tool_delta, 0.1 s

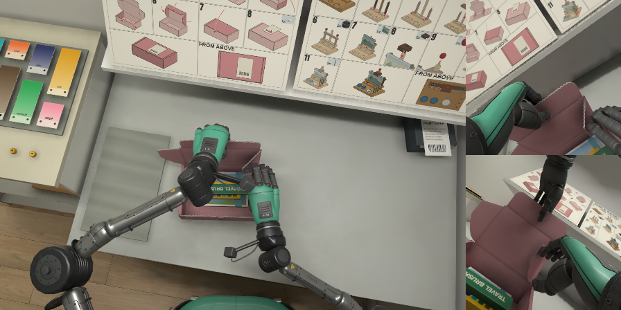R 50 1061 259, -11 70 70, -11 -71 69, 50, tips 15 13 124, 22 77 126, 4 81 125, -13 81 122, -28 83 109. L -23 962 327, 12 96 24, -13 26 -96, 0, tips 16 -39 124, 22 -52 126, 5 -51 123, -13 -48 122, -28 -49 109. Base. Camera 2018, 0 95 30, 100 0 0

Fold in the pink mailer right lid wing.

R514513514500489511501t500501500i501503500m500499500r500500500 L500500505500500499500t505461478i496525487m500507496r502507496l502502499 B500500500
